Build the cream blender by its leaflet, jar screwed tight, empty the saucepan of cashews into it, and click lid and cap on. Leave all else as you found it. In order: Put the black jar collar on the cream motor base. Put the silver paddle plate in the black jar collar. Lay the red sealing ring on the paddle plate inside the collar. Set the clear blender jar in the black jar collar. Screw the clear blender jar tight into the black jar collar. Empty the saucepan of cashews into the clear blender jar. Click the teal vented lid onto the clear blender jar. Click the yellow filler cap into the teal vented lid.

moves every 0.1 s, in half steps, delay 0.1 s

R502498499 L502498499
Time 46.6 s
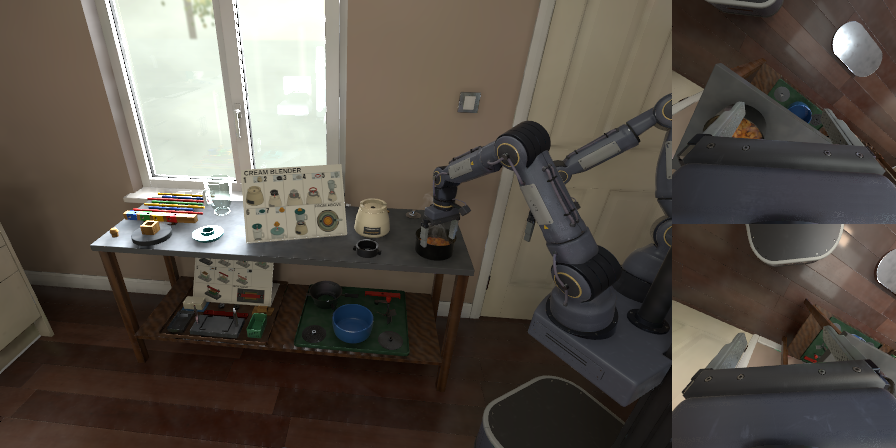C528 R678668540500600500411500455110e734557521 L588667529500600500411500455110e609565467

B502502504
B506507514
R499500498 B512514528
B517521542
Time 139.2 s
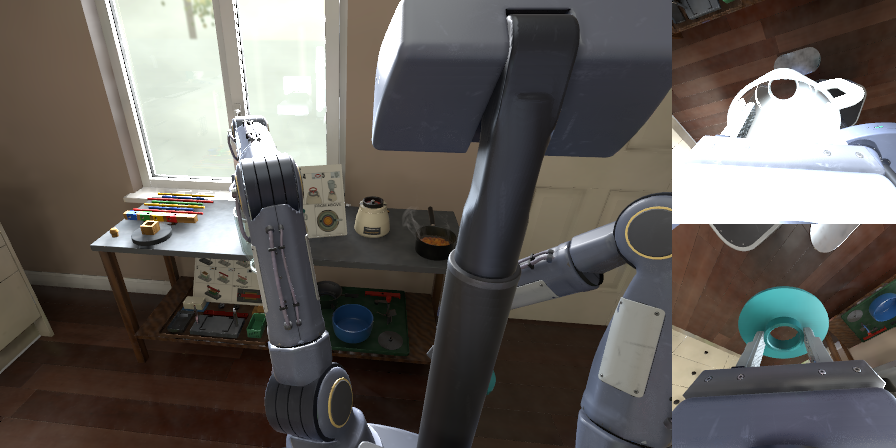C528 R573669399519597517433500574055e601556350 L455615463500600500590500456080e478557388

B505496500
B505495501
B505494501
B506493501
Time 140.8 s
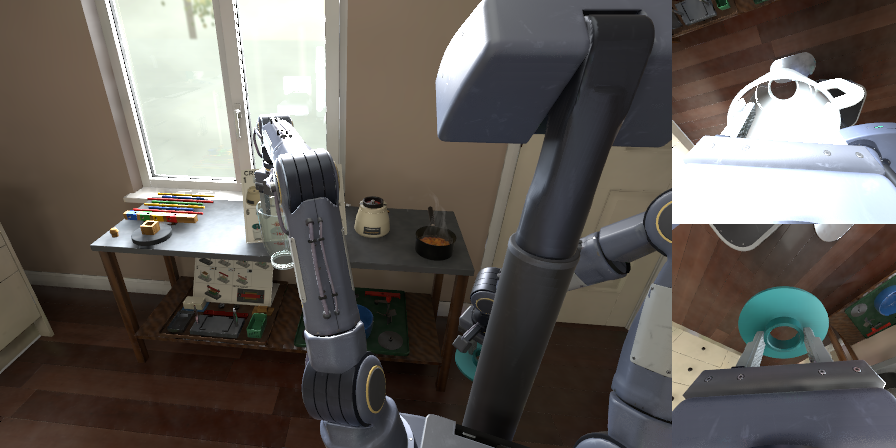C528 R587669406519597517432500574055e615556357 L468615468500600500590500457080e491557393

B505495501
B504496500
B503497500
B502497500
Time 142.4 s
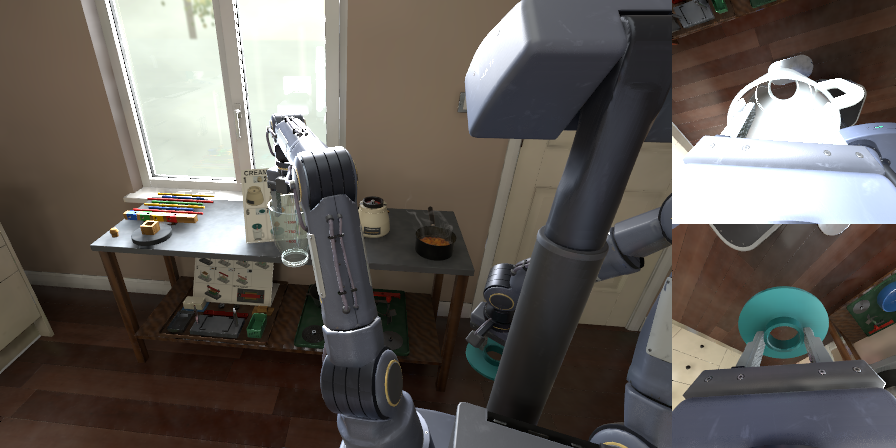C528 R594669410519597518432500573055e623556361 L475615471500600500590500457080e499557397

B507492501
B508492501
B508492501
B508492501
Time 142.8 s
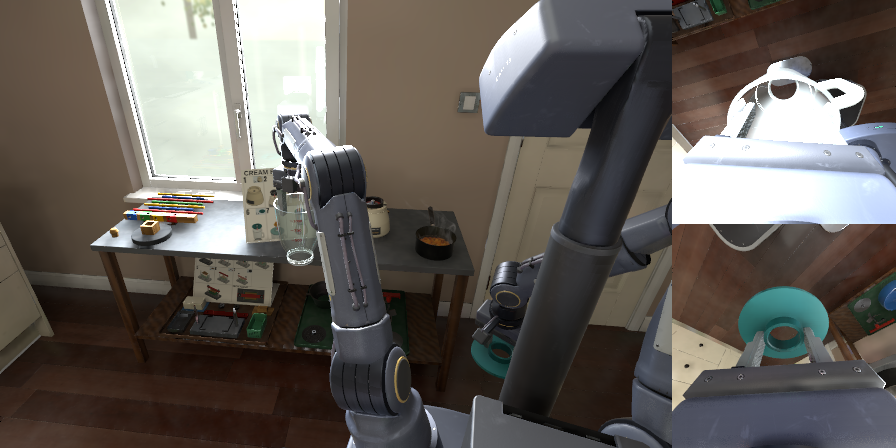C528 R598669411519597518432500573055e627556363 L479615473500600500590500457080e503557398

B508492501
B507492501
B507493501
B507493501
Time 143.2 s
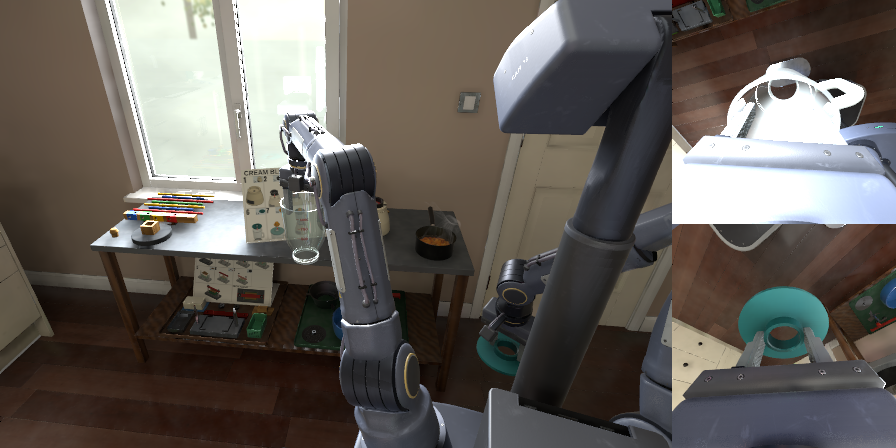C528 R602669413519597518432500573055e630556365 L482615474500600500591500458080e506557399

B507493501
B506494501
B505495500
B504495500
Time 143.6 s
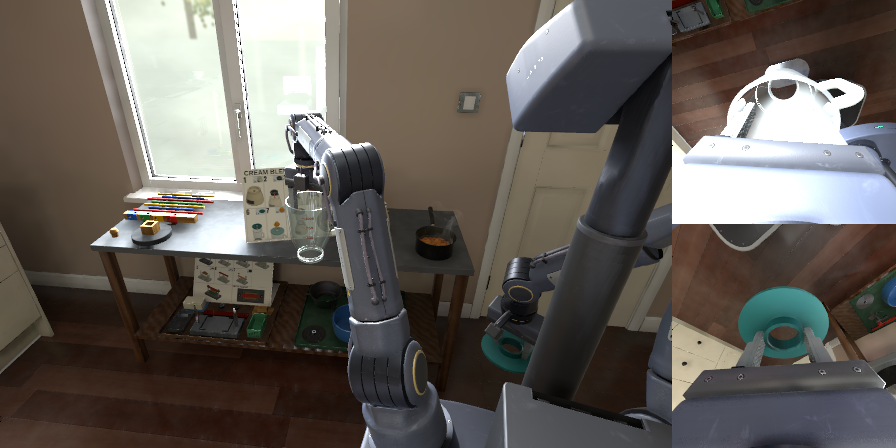C528 R605669415519597518431500573055e634556367 L485615476500600500591500458080e509557401

B504496501
B503497501
hold
B501499500
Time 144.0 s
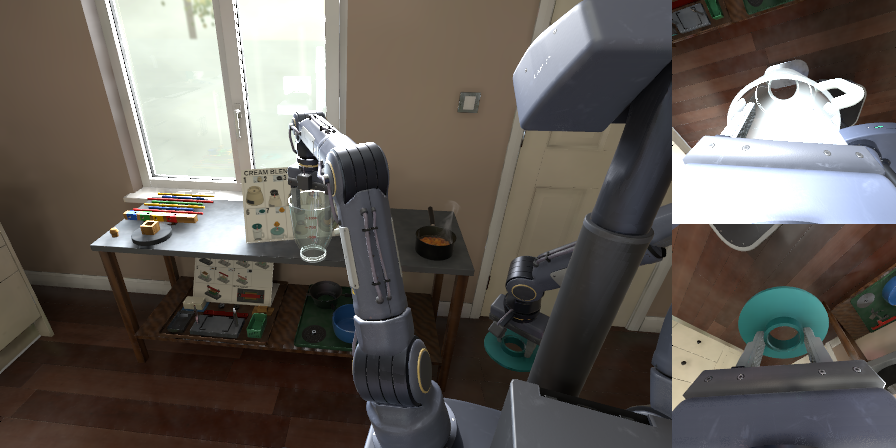C528 R607669416519597518431500573055e636556368 L487615477500600500591500458080e511557402

hold
B501499500
B501498500
B503497500
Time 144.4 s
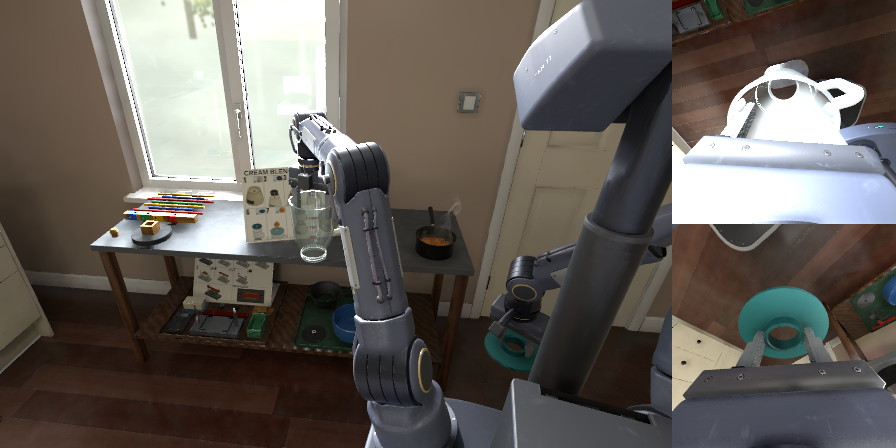C528 R607669416519597518431500573055e636556368 L487615477500600500591500458080e512557402

B504496500
B504496501
B505495501
B506494501
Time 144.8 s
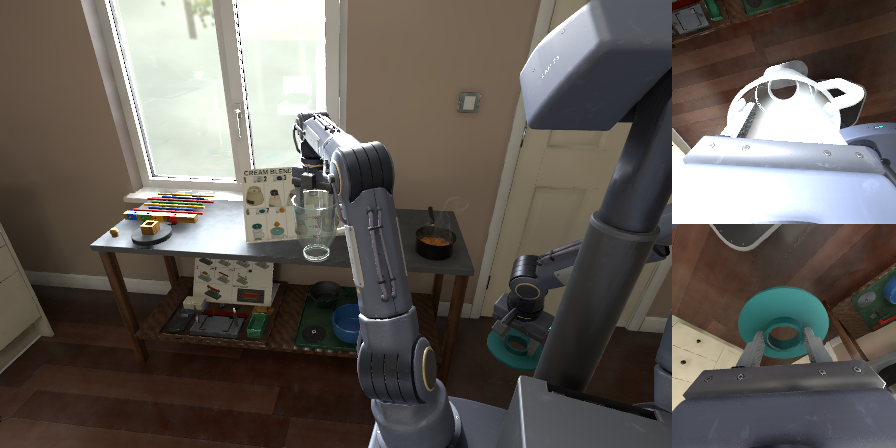C528 R609669417519597518431500572055e638556369 L489615477500600500591500458080e513557403

B506493501
B506493501
B507493501
B508493501
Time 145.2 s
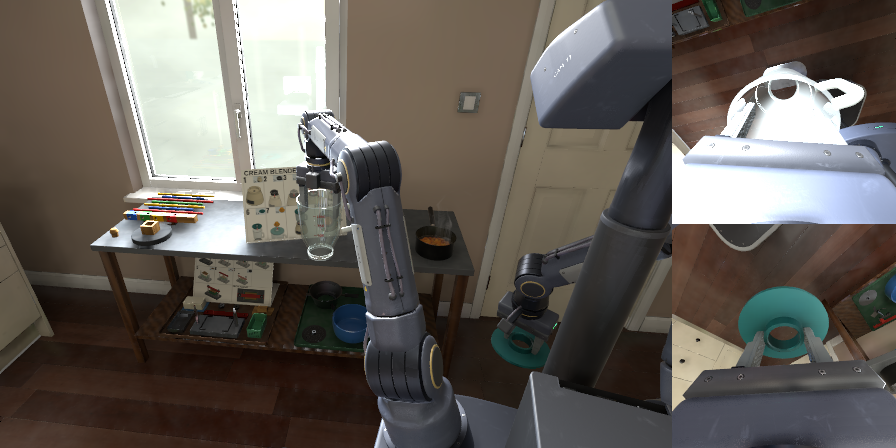C528 R613669419519597518431500572055e642556371 L493615479500600500591500458080e517557404

B508492501
B508492501
B507492501
B507492501
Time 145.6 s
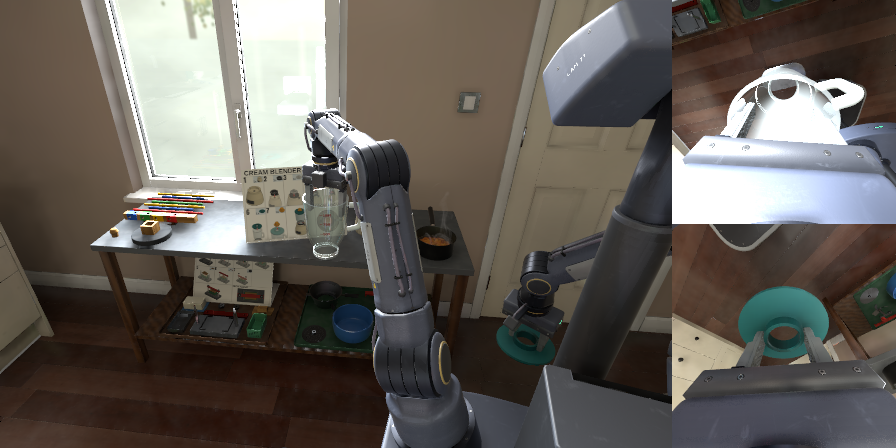C528 R616669421518597518431500572055e645556373 L496615481500600500591500459080e520557406

B507492501
B507493501
B507493500
B507494500
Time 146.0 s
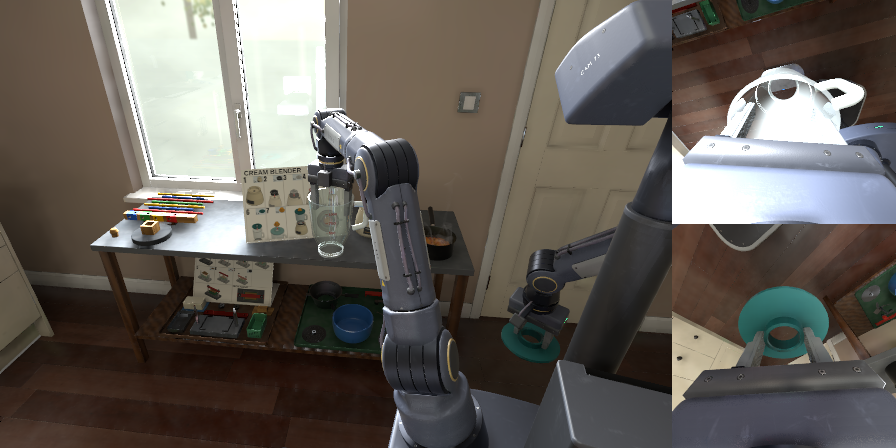C528 R620669422518597518431500572055e649556374 L499615482500600500591500459080e524557407

B506494501
B505495501
B504496501
B503497500
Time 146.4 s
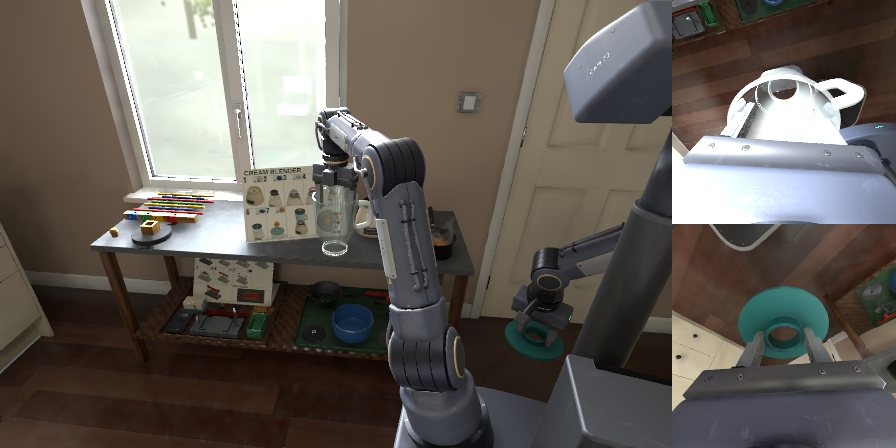C528 R623669424518597518430500572055e653556376 L502615483500600500591500459080e527557409

B502497500
hold
hold
hold
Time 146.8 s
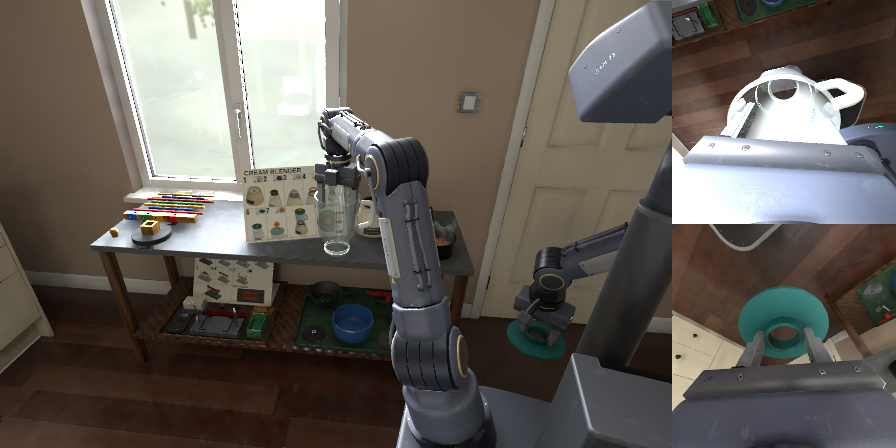C528 R624669424518597518430500572055e653556377 L503615484500600500591500459080e528557409

B502499501
B503498501
B503496501
B504496500
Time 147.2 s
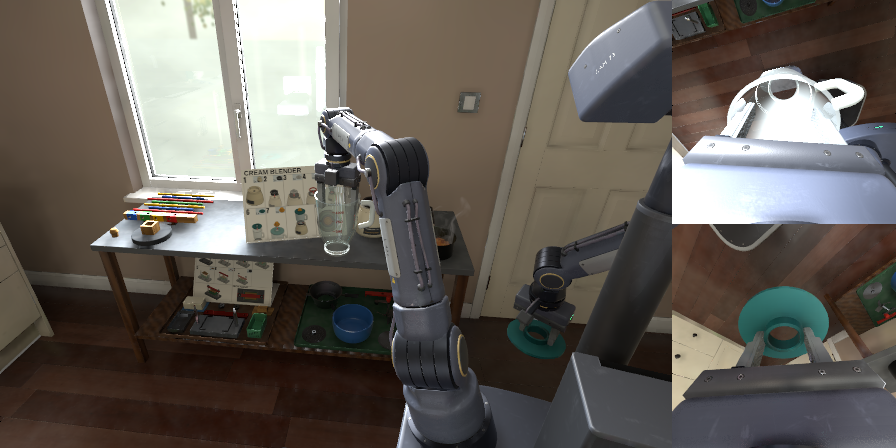C528 R624669425518597518430500572055e654556377 L504615484500600500591500459080e529557410

B505495500
B505495500
B506494501
B506493501
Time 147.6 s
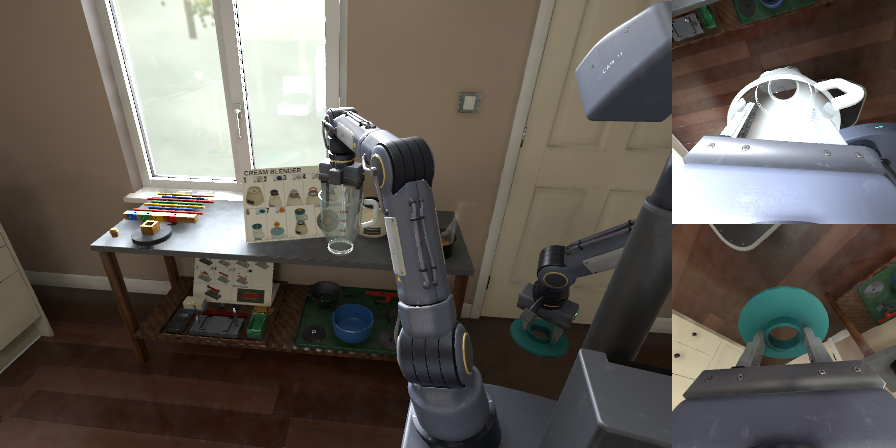C528 R627669426518597518430500572055e656556378 L506615485500600500591500459080e531557411

B507492501
B507492501
B508492501
B508492501
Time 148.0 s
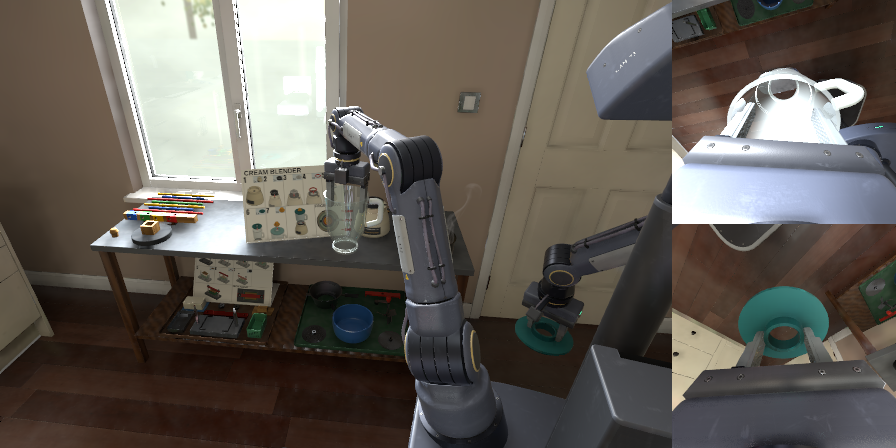C528 R630669428518597518430500571055e660556380 L510615487500600500591500460080e535557412

B508492501
B508492501
B508492501
B507493501
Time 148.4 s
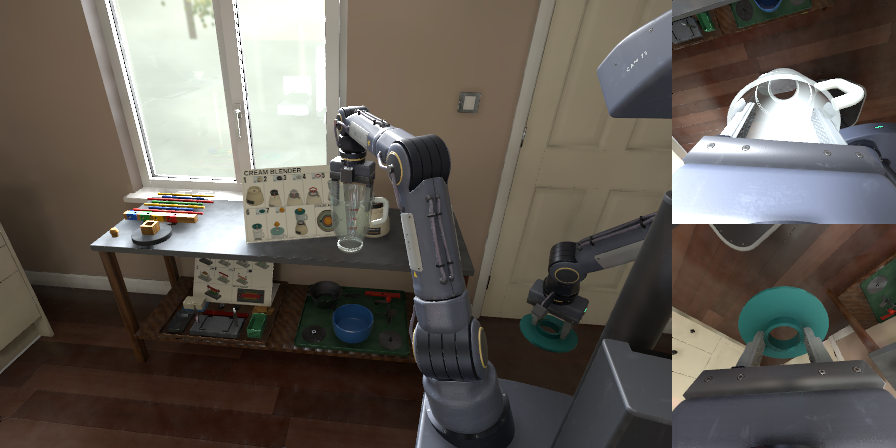C528 R634669430518597518430500571055e664556382 L513615488500600500592500460080e539557414

B506493501
B506494501
B506494501
B505495501
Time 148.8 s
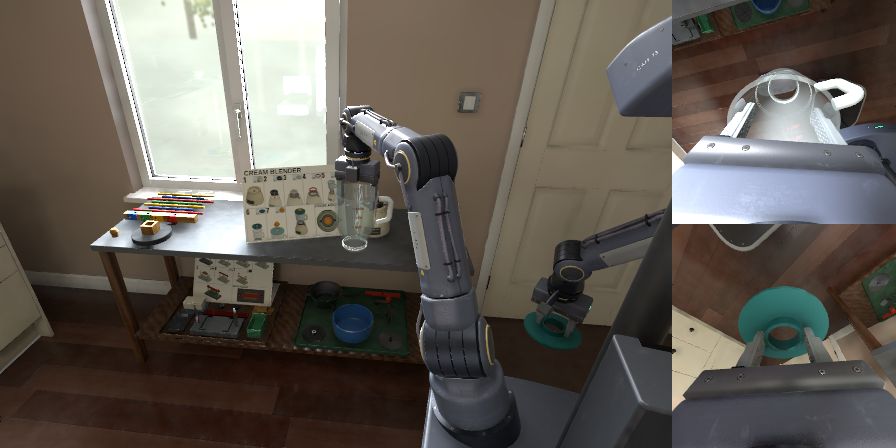C528 R637669432518597518430500571055e668556384 L516615490500600500592500460080e542557416

B504495500
B504496500
B503497500
hold
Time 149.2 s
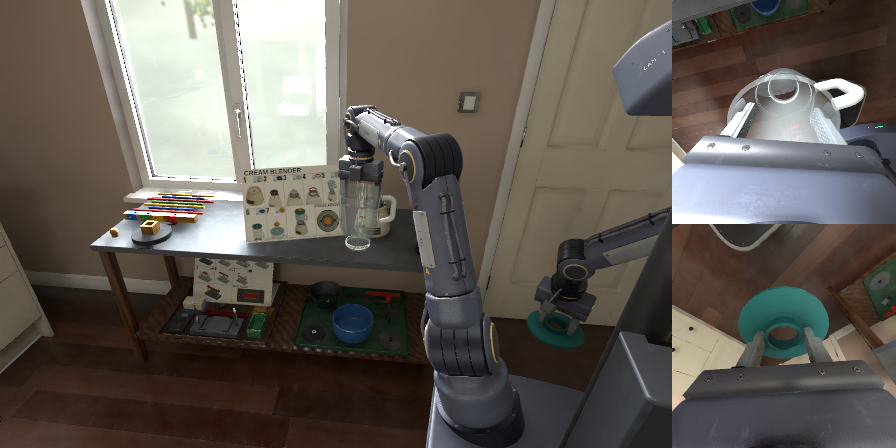C528 R640669433518597518430500571055e670556386 L519615491500600500592500460080e545557417

B501499500
hold
hold
B501499501
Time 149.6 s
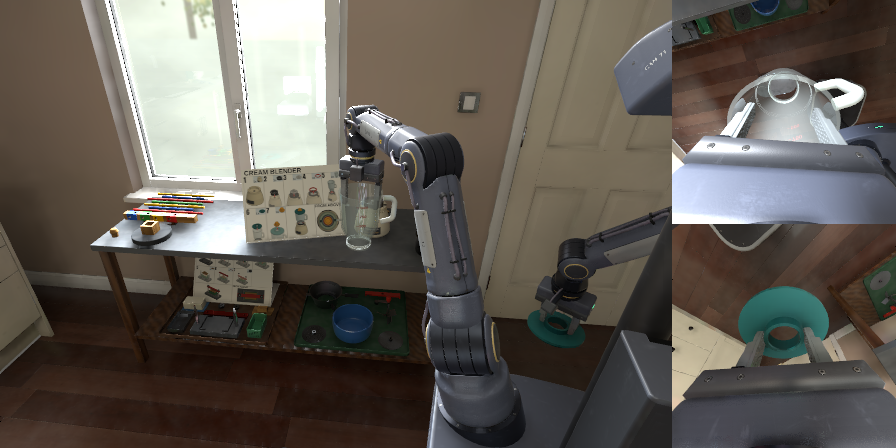C528 R640669433518597518429500571055e671556386 L519615491500600500592500460080e545557417

B503497501
B504496501
B504496500
B504495500
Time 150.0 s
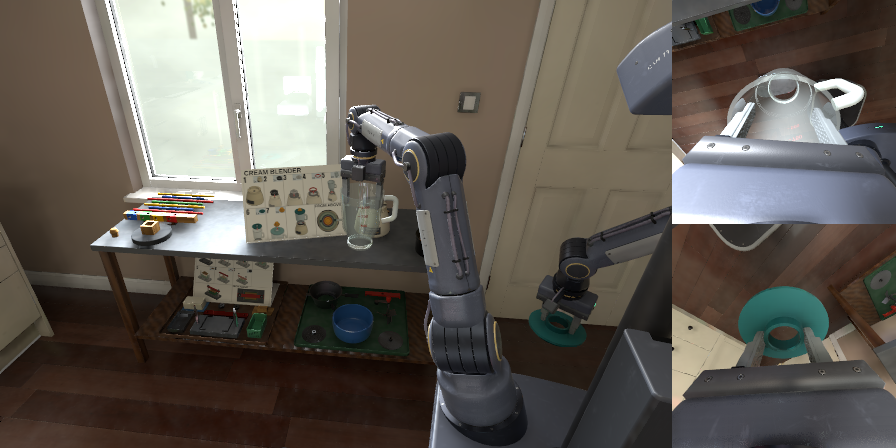C528 R642669434518597518429500571055e672556387 L521615492500600500592500460080e547557418

B505494501
B506494501
B507494501
B507493501
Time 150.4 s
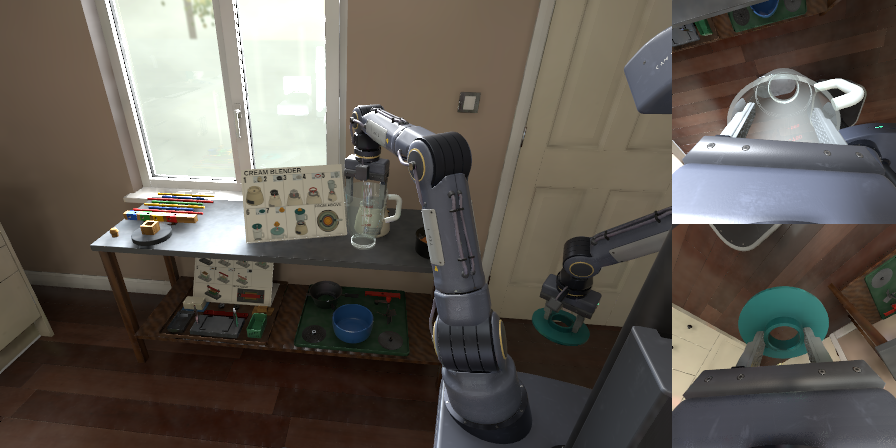C528 R644669435518597518429500571055e674556388 L523615493500600500592500461080e549557419

B507492501
B507492501
B508492501
B508492501
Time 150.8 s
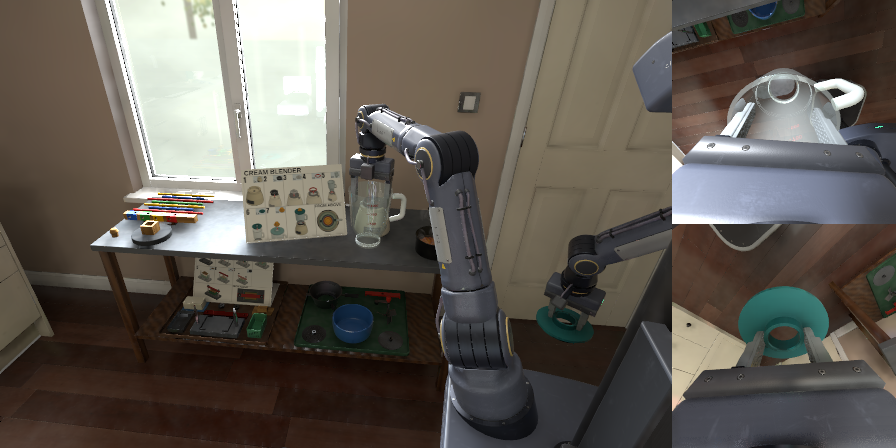C528 R648669437518597518429500570055e678556390 L526615494500600500592500461080e552557420

B508492501
B508492501
B508492501
B507492501
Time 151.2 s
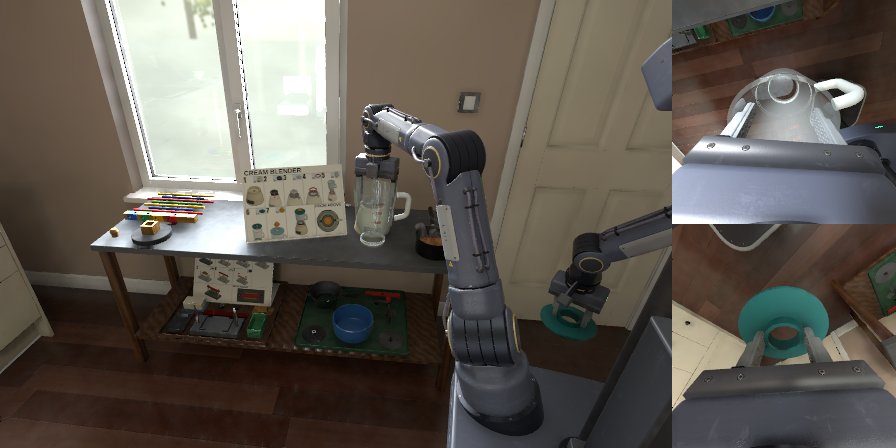C528 R652669440518597518429500570055e683556393 L530615497500600500592500461080e557557423

B507493501
B507493501
B506494501
B505494500
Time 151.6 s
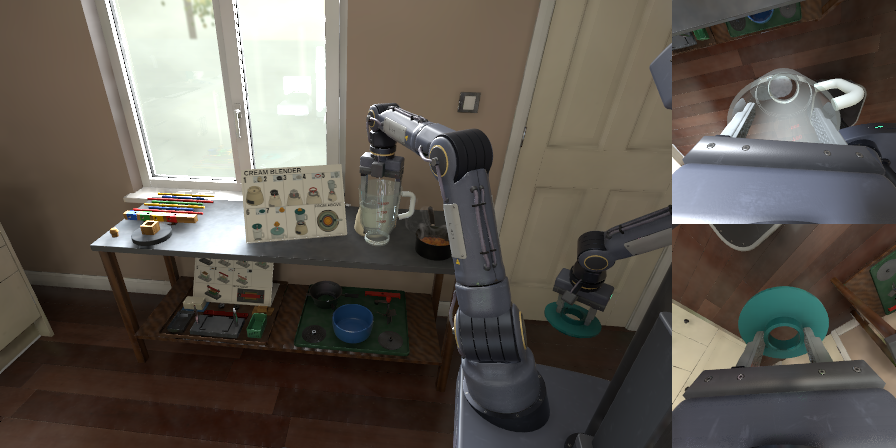C528 R655669442518597518429500570055e686556395 L533615498500600500592500461080e560557424

B505495500
B505496501
B504496501
hold
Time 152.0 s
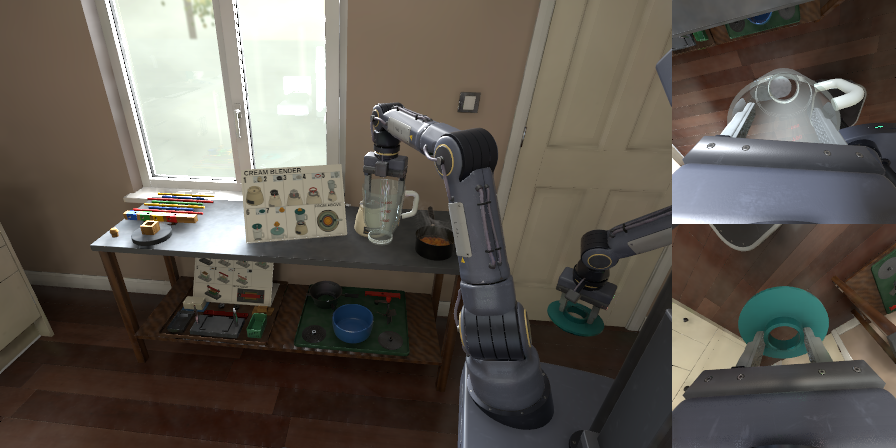C528 R658669443518597518428500570055e688556396 L536615499500600500592500462080e563557425

B502498500
hold
hold
B501499500
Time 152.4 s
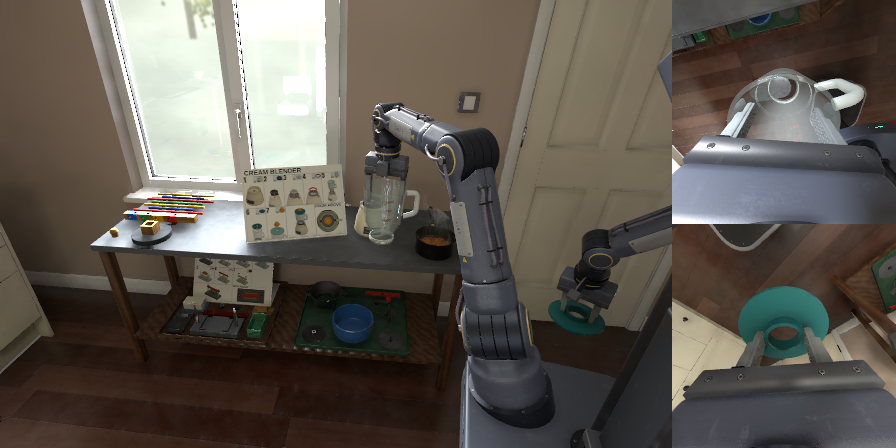C528 R658669444518597518428500570055e690556397 L536615500500600500592500462080e564557426

hold
B503498500
B504498500
B506497501
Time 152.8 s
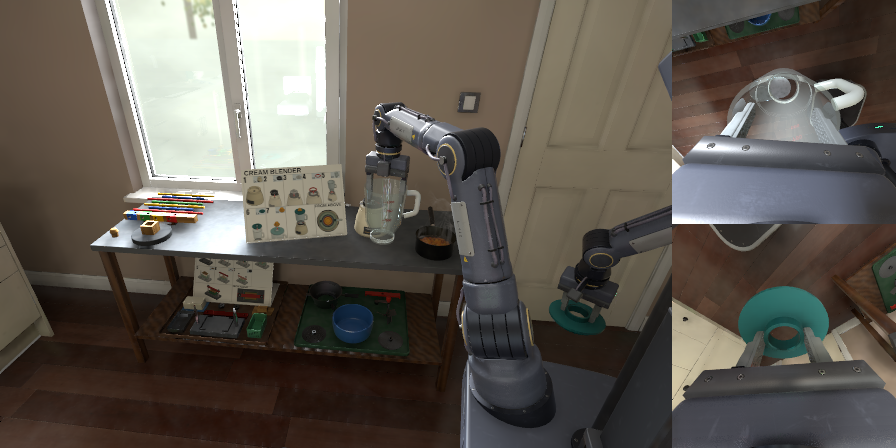C528 R659669444518597518428500570055e690556397 L537615500500600500592500462080e564557426

B506497501
B507497501
B507496501
B508496501
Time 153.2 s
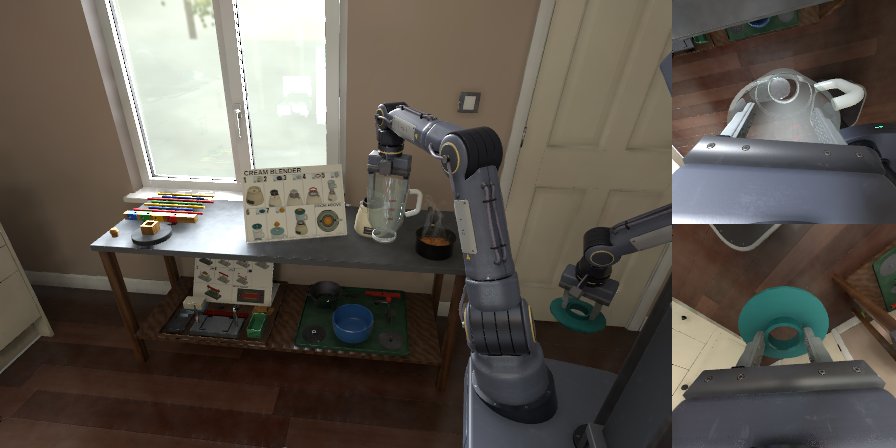C528 R661669446518597518428500570055e692556399 L539615502500600500592500462080e566557428

B509495501
B510495501
B510495501
B510495501
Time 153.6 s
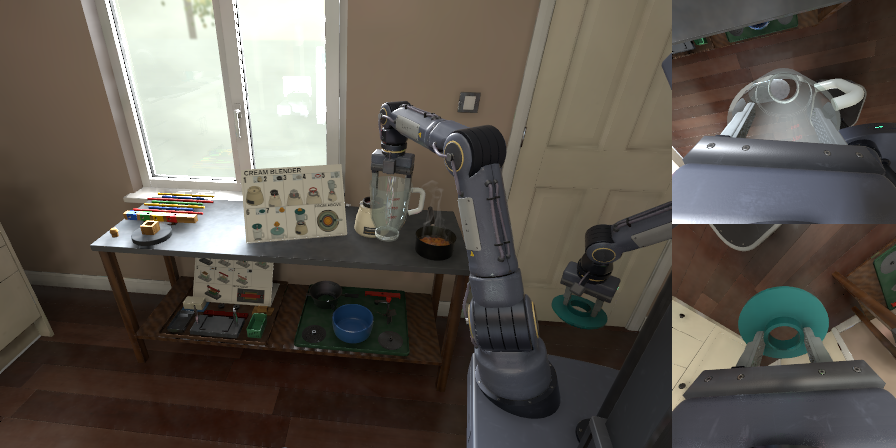C528 R664669450518597518428500569055e695556402 L541615505500600500593500462080e569557431

B510495501
B510495501
B510495501
B509495501
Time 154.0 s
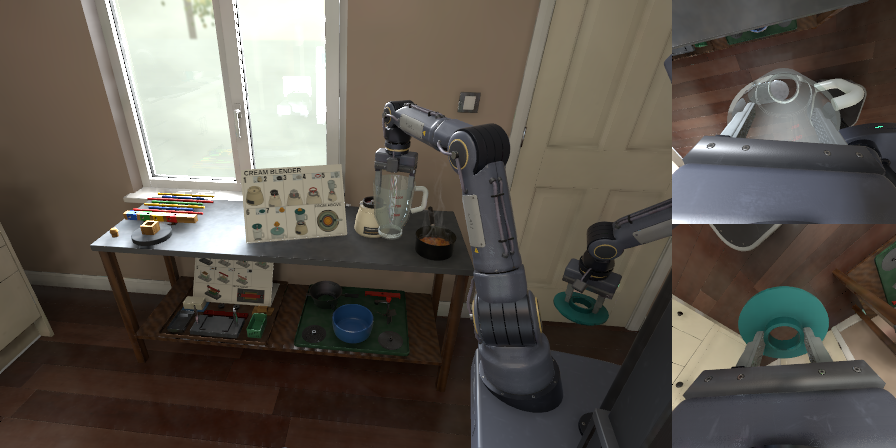C528 R667669453518597519428500569055e698556406 L544615508500600500593500462080e572557434

B508496501
B508496501
B508496501
B507497501
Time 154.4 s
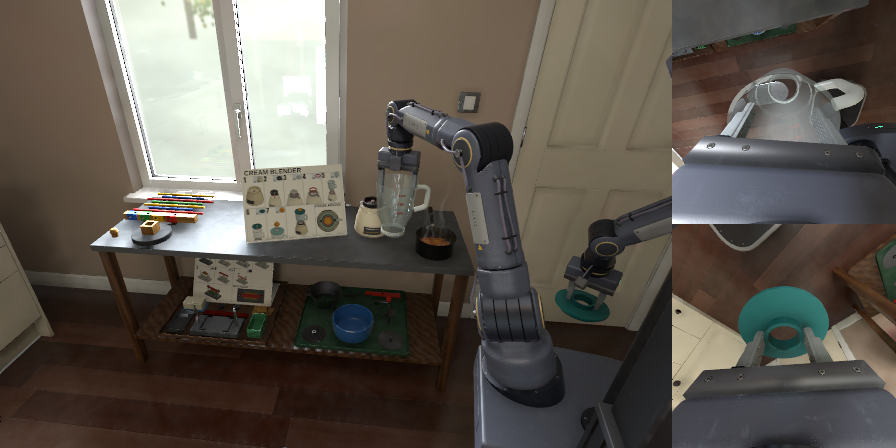C528 R669669456518597519428500569055e700556409 L546615510500600500593500463080e574557437

B505497501
B504498501
B504498500
hold
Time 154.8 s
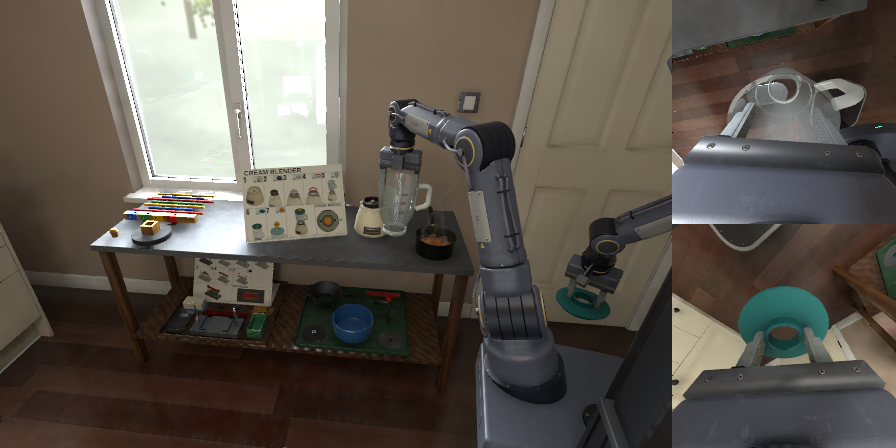C528 R671669458518597519427500569055e702556411 L548615512500600500593500463080e576557439

hold
hold
B501499501
B503499501
